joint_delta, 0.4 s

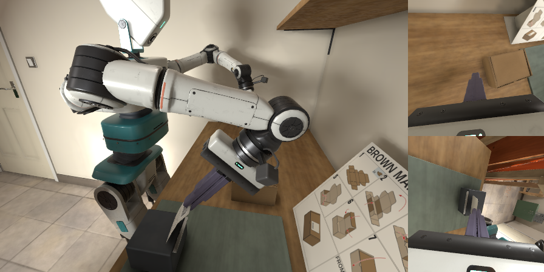R joints 110 38 -128 63 -57 115 99, 416 -374 187, -63 -9 -77, -76 -10 64, 0. L joints 116 49 -120 106 -80 51 53, 528 174 159, 31 -29 -90, -4 -96 29, 0. Torso joints 390. Base. Camera 540 -683 493, -26 87 -41, 96 28 -1

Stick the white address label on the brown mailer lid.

R557389470565470490355499 L500501500501500500500501 B500500500
